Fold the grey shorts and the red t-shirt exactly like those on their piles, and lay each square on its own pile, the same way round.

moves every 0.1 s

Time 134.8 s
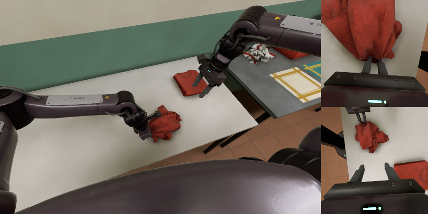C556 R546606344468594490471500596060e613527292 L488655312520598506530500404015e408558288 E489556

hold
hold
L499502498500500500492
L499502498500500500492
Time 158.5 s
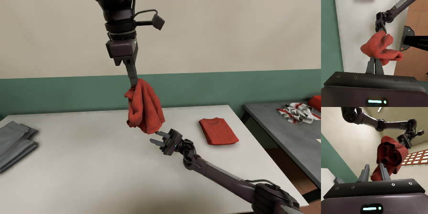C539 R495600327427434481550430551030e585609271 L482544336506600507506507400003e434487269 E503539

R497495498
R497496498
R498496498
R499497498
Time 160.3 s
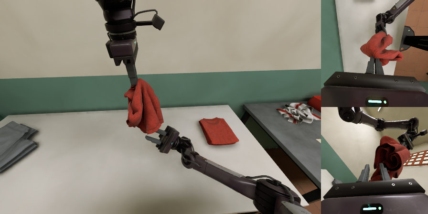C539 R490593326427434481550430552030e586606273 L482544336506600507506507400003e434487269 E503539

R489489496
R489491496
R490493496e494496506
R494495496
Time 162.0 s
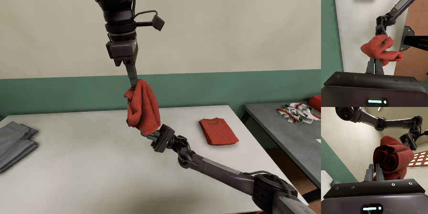C539 R485590324427434481550430552003e585604276 L482545336506600507506507400003e434488269 E503539

hold
hold
hold
hold
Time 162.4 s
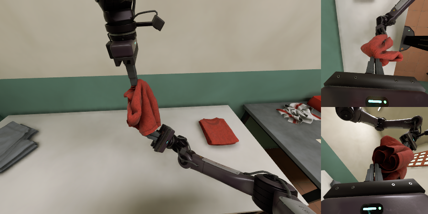C539 R485590324427434481550430552003e585604276 L482545336506600507506507400003e434488269 E503539

hold
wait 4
R504498499499500498500 L500499498500500499500
R508496500497500495500 Le500500499
R511495500496500494500
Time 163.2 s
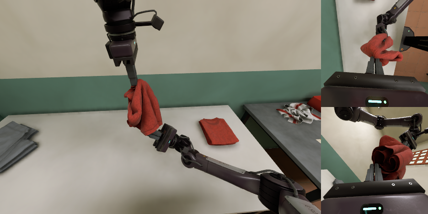C539 R488589325424437483547430554003e589602276 L482545336507600507506507400003e434487269 E503539

R512494500495500493500 L500499498501500499500
R512494500495500492500
R512493501495500492500 L499500498501500499500
R513492501494500491500 L498499498
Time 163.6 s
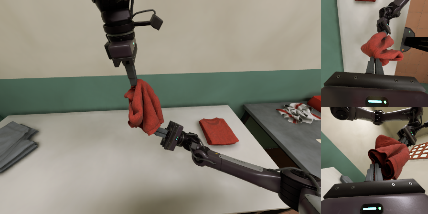C539 R493586326417445488539429559003e600594275 L482545336508599509506508401003e431488268 E503539

R514492501493500490500 L498499498501500499500
R515491501493500490500 L499498498501500499500
R515490501493500490500 L499498498501500499500
R515490501493500489500 L499498499501500499500
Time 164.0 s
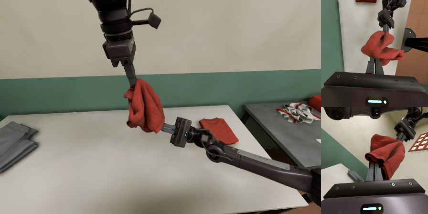C539 R500583327410458494528431567003e611584272 L481544335509599510506510401003e429488268 E503539

R514489501492499488500 L499499499501501498500
R514488502492499488500 L499498498502501498500
R514488502492500488500 L498498498
R513487501492500488500 L498497498501500499500
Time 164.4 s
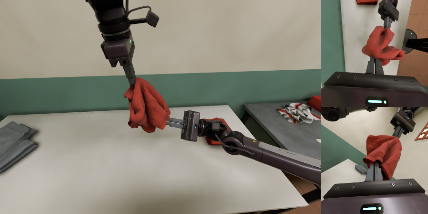C539 R506578328403474498516436575003e620573267 L481543335511599512506512401003e426489268 E503539

R513486501491500487500 L499497498501500499500
R512486502491500487500 L499498499502500498500
R510486502491500487500e507477494 L499498499
R508485502491500487500e505478496 L498497499501500498500
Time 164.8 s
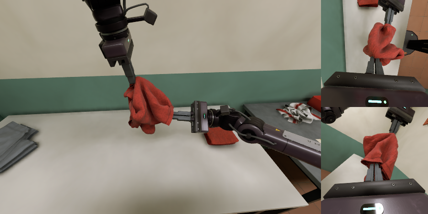C539 R511572329400493501504445584003e625562262 L481542336514598514506514401003e424489267 E503539

R508484502492500487500e504481496 L498497499502500497500
R507484502494501489500e503485496 L499497498502500496500
R506483502495502490500e502485498 L499496498501500495500
R506482502495503490500 L498495499501500495500
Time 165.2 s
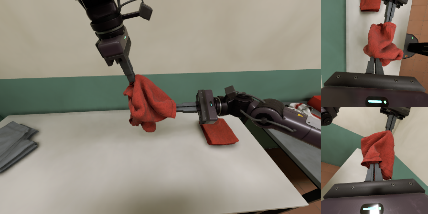C539 R515565331401510503498454589003e627555259 L481541336520597517507516401003e419491267 E503539

R506482503495503490500 L498495499502501495500
R506482502496502491500 L499495499502501495500
R506481502496502491500 L499495500501500495500
R505481503495503490500 L499494500501500495500
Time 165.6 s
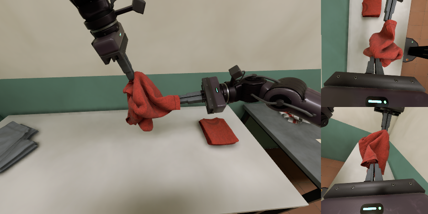C539 R518557332403524506496460592003e627549258 L481539336527594519508517402003e414493266 E503539

R504481503495503490500 L499494500502500495500
R504481502496502491500 L499494499502500495500
R504481502496502491500 L499493499501501495500
R503481502496502491500 L499493500501501495500
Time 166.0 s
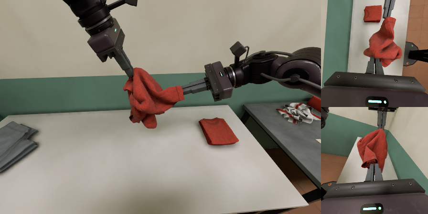C539 R520549334408538508494467594003e625542261 L481536336534592521508519402003e410495266 E503539

R503481502496503492500 L499493501502500496500
R502482502496503492500 L499493500502500496500
R502482502496502492500 L500493499501500496500
R501483502497502493500 L499494500501500496500
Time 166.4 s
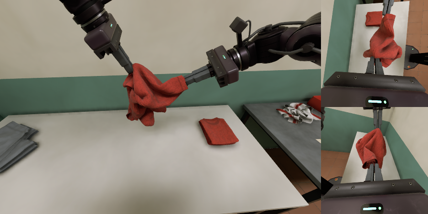C539 R522541335413549508494474596003e622534265 L481534337539589523510521403003e407497265 E503539

R501483502497502493500 L499493500501500496500
R501484501497502493500 L499493500501500496500
R500485501497501494500e487477505 L500494500501500497500
R500487501497501495500 L500495499501501497500
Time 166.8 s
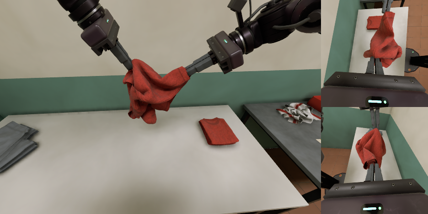C539 R522534337419557508494479598003e617526267 L481531338544587524511522403003e405499265 E503539

R500487501497502495500 L500495499501501497500
R500488501498502495500 L499495500501500497500
R500489500498501496500 L499496500
R500494499 L500497499500500499500
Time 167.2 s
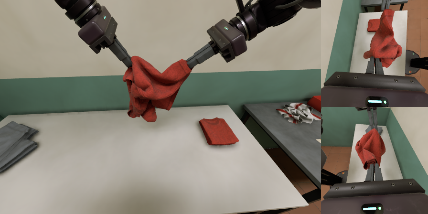C539 R522530337422563508495482598003e612518268 L481530338547585525511522403003e403500265 E503539

R500498499500500499500
hold
L500500498
hold
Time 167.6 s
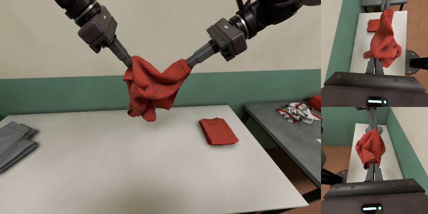C539 R522530337423563508495482598003e611517268 L481530338547585524511522403003e403500265 E503539

hold
hold
R500498498500500499500 L502508498500500501500e501500501
R500497499500501498500 L504517497499500502500e500502503
R499496499500501497500 L504522497498500502500e500504507
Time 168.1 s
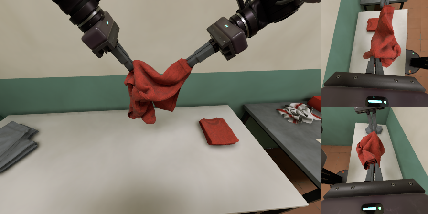C539 R522529338424564508495482598003e611516268 L482533338546586524510521403003e403500265 E503539

R499496499500501496500 L503525497497500502500e501505509
R499495499500501495500 L502526497497501503500
R499495498500501495500 L502525497497501504500
R499495498500501495500 L502521498497500504500
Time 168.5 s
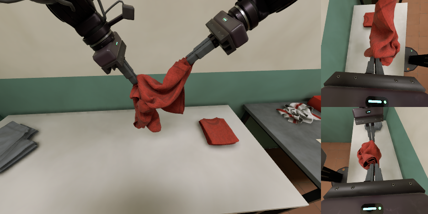C539 R522527338428569509496482598003e607512268 L483544337542589520509517402003e403502268 E503539

R500494498500501496500 L501519498497500503525
R500495498500500496500 L500515498
R500496499500500496500 L498511498499500501540
R499496499500501496500 L497508498500500500540
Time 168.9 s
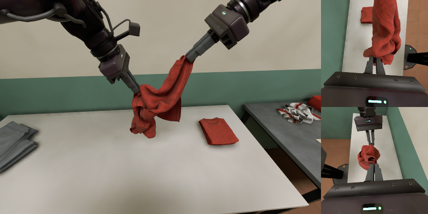C539 R522525338433573510495483598003e603507268 L483552337539591517508515401015e403503270 E503539

R499496498500501497500 L497505498500500500530
L498502498
L499500499
hold
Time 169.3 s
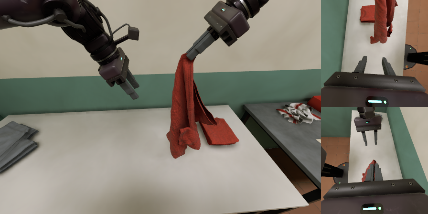C539 R522524337435575510496483598003e601505268 L482553337539591517508515401045e402504270 E503539

hold
hold
hold
hold
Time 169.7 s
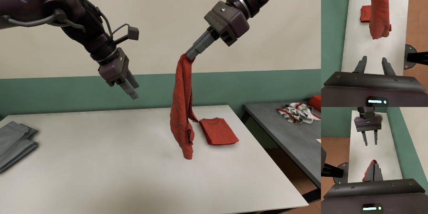C539 R522524338435575510496483598003e601505267 L482553337539591517508515401045e402504270 E503539

hold
L501499498
hold
hold
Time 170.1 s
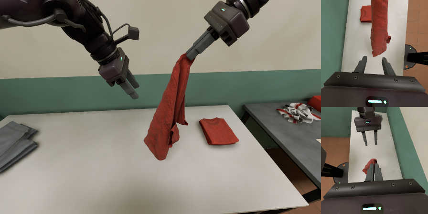C539 R522524338435575510495483598003e601505267 L482553337539591517508515401045e402504270 E503539

L500499499
hold
hold
L494504497500501496500
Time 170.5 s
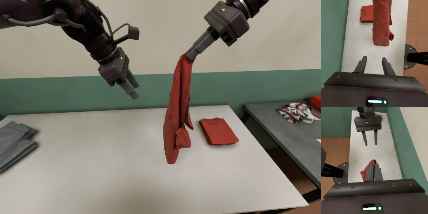C539 R522524338435575510496483598003e601505267 L482553337539591517508515401045e402504270 E503539

L488509495499501492500
L483514494498501490500
L480516493498502488500e471528489
L478517492497502486500e470532485
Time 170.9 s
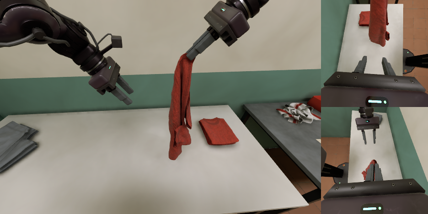C539 R522524338435575510496483598003e601505267 L476559335552584514508511401045e391515267 E503539

L477518491497502485500
L477520492497502485500
L478519492497502485500
L479518492497502486500
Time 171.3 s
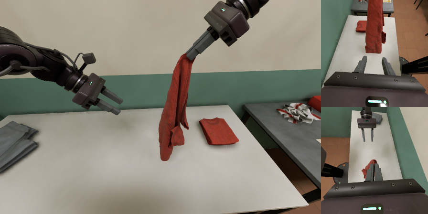C539 R522524338435575510495483598003e602505268 L466567332570571508507505400045e379532258 E503539

L481517493498502488500
L484514494498502490500
L487510494498501492500
L494505496499500495500
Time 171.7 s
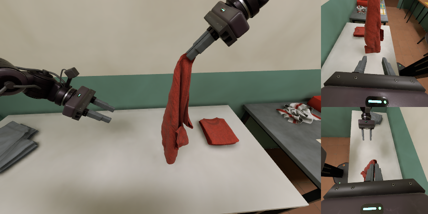C539 R522524338435575510495483598003e602505268 L458574330581558504505500400045e375542252 E503539

L499501498
hold
hold
hold
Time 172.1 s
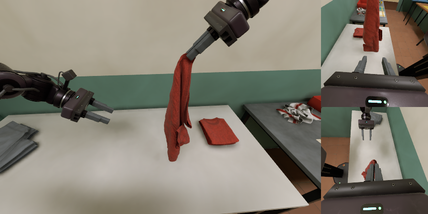C539 R522524338435575510496483598003e602505268 L457574329582557504505500400045e374543251 E503539

L501499499
L502499499
hold
L501499499
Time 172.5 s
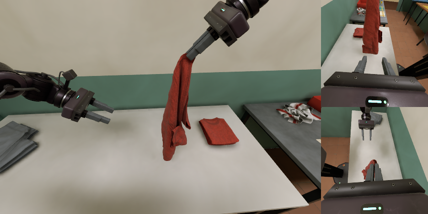C539 R522524338435575510496483598003e602505268 L458574330582557504505500400045e374543251 E503539

hold
hold
hold
hold
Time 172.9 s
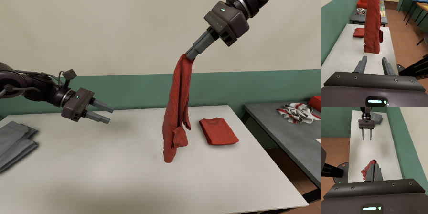C539 R522524338435575510495483598003e602505268 L458574330582557504505500400045e374542251 E503539

hold
hold
hold
hold
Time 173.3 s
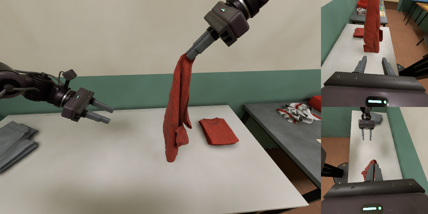C539 R522524338435575510495483598003e602505268 L458574330582557504505500400045e374542251 E503539

hold
hold
hold
hold
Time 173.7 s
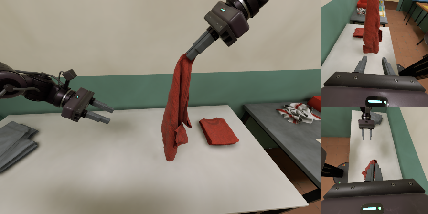C539 R522524338435575510495483598003e602505268 L458574330582557504505500400045e374542251 E503539

hold
hold
hold
hold
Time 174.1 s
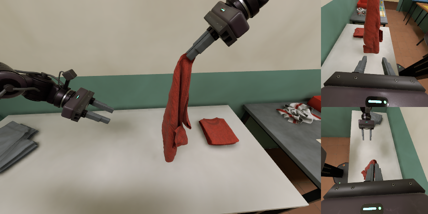C539 R522524338435575510495483598003e602505268 L458574330582557504505500400045e374542251 E503539

hold
hold
hold
hold
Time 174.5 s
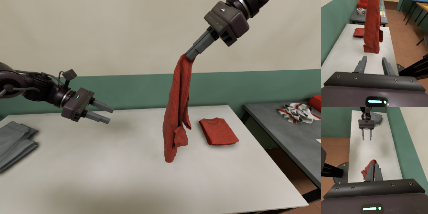C539 R522524338435575510495483598003e602505268 L458574330582557504505500400045e374542251 E503539

hold
hold
hold
hold
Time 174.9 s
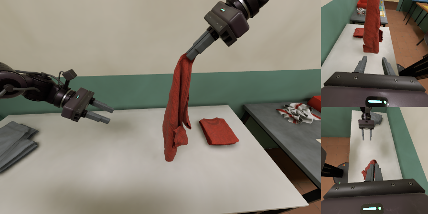C539 R522524338435575510495483598003e602505268 L458574330582557504505500400045e374542251 E503539

hold
hold
hold
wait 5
R501499501500502500500 L503500499501499499500
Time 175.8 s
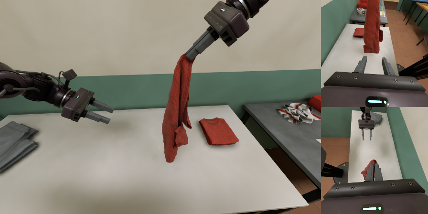C539 R522524338435575510496483598003e602505268 L458574330582557504505500400045e374542251 E503539

R501499503500504500500 L506501500501497499500
R501499504500506500500 L507502500501496498500
R501498504500507500500 L507502500501496498500
R501498505500507500500 L508502500501496498500
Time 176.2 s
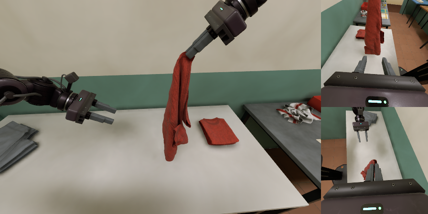C539 R522524340436576516505483598003e602505268 L460576330583555510511501401045e374545250 E503539

R501499505500508500500 L509503500502495498500
R501499506500509501500 L509504501502495497500
R500498507500509501500 L509503501502495497500
R500498508500510500500 L510503501502494497500
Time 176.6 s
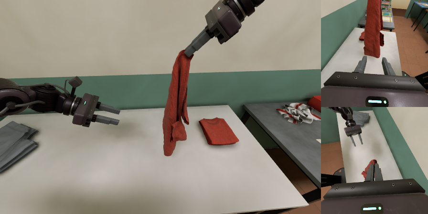C539 R522524344439575524518483597003e602506269 L464577331584551518519503402045e373548247 E503539

R501498508500511500500 L511504500502493497500
R501498507501511500500 L511504500502493497500
R501498508501511500500 L511504501502493496500
R501497509500511500500 L511504502502493496500
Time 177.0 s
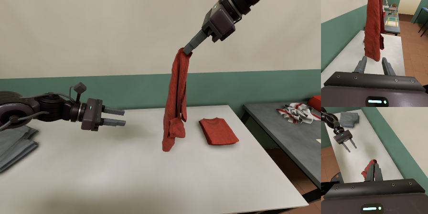C539 R522523348444575534534483593003e601506269 L469580332584546528530505405045e372551245 E503539

R500498509500512500500 L512504502502493496497
R500498509501512500500 L512505501502493497500
R501498509501512500500 L512505501502492497500
R501497509500512500500 L512504501502492496500
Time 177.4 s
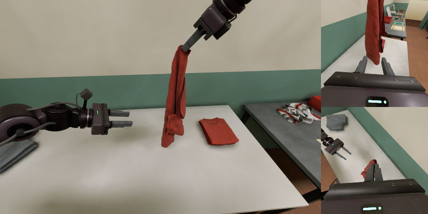C539 R521522353451575544550482585003e599505270 L474582334583540539540505409042e372552243 E503539

R501497510500513500500 L513504501502492496500
R500498510500513500500e489493502 L513505501503493496500
R500498510500513500500e489493502 L512505501503493496500
R501497510501513500500e488494503 L512505501502492496500
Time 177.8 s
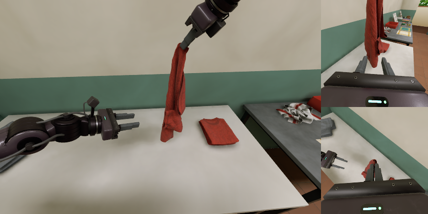C539 R521522358461576553565483574003e594502271 L479585335580534550551506414042e372553244 E503539

R501498510501512500500e487495503 L513505501502492496500
R501498509500512500500e485492501 L513505501502492496500
R501498510500512501500e484490499 L512504501502492496500e502499514
R500497509501512500500 L512505501503493497500e503500517
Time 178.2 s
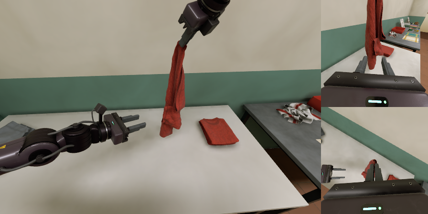C539 R521521362469576558576483562003e589498271 L484587336576528559560505420042e373552248 E503539

R500497509501512500500 L512505501503493497500e504501520
R501498509500512500500e481493502 L512503502503493496500
R501499509500512500500e480492500 L512504501502493496500
R501498508501511500500e480493501 L511504501502493497500
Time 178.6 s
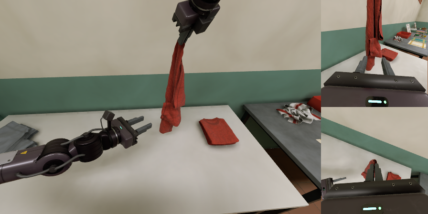C539 R521521367482575563587482546003e581495271 L489589337570521569570504428042e375552256 E503539

R501497507501510500500e480496503 L511504501502494497500
R501498507500510500500e480498505 L511504501502494497500e508507522
R501498507500509500500e479496503 L510504501502494497500e509510520
R501499506500509500500e479496501 L509504500501495497500
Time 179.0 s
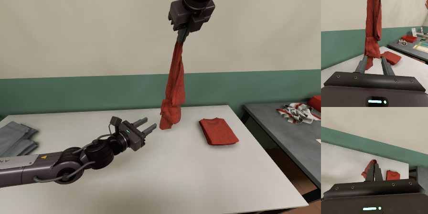C539 R521520371491575565593482533003e573493271 L493591338564517575576502435042e378555265 E503539

R501498505500509500500e479497501 L508503500501495498500
R501498505500508500500e480499502 L508502500502495498500
R501498505501507500500e482500502 L508502500502496498500
R501498504501506500500e484501503 L507503500501496498500
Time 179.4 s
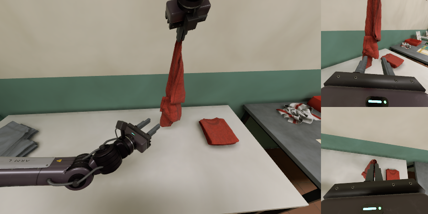C539 R521520374499575566596482522003e565491271 L496593339559513580580501440042e383558273 E503539

R501498503500505500500e485503504 L506502500501497498500
R501499500500503500500e491502503 L504501499501498499500
hold
R502499498
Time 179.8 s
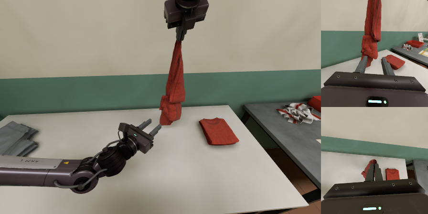C539 R520520375501575566597482518003e561492272 L497593339557512581582500442042e385560276 E503539

hold
hold
hold
hold
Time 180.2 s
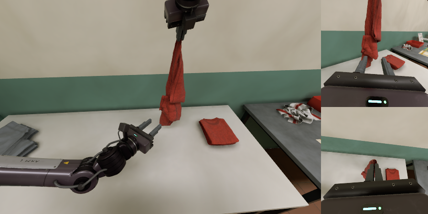C539 R520520375501575566597482518003e561492272 L497593339557512581582500442042e385560276 E503539

hold
hold
hold
hold
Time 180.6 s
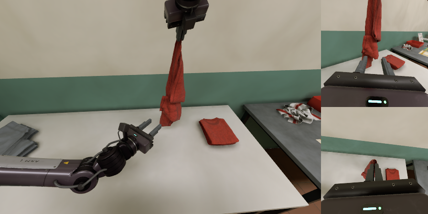C539 R520520375501575566597482518003e561492272 L497593339557512581582500442042e385560276 E503539

hold
hold
hold
hold
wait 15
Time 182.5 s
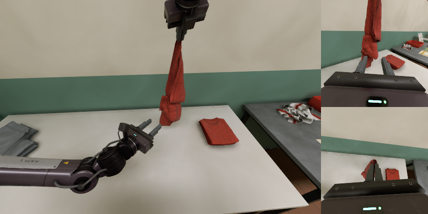C539 R520520375501575566597482518003e561492272 L497593339557512581582500442042e385560276 E503539

L502495503499502501497
L502491507499504501500
L502488509499505501500
L503487510499506502500
